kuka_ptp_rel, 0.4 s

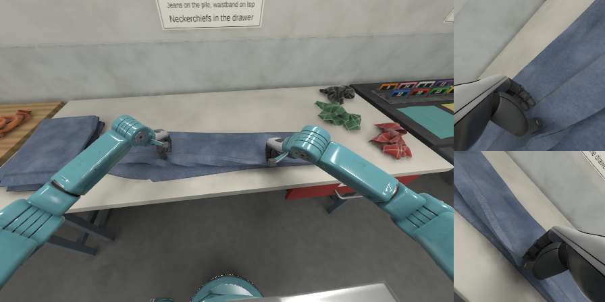R joints 42 44 -43 119 -150 82 -134, 503 -208 867, 0 0 -100, 100 9 0, 0, tips 14 44 122, 19 56 125, 3 54 124. L joints 56 30 -48 86 35 -72 32, 609 193 842, -6 1 -100, -99 13 6, 26, tips 16 -28 124, 21 -68 125, 4 -70 125. Torso joints 275. Base. Head -6 48. Camera 159 -8 1328, 67 -7 -74, -11 -99 0

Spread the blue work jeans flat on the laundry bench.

R: GRIP(0.4)
L: GRIP(38.7)
L: SET_thumb({thumb_x -0.6, thumb_y 3.6, thumb_z -0.3})
L: SET_index({index_x 0.0, index_y -1.1, index_z -0.1})
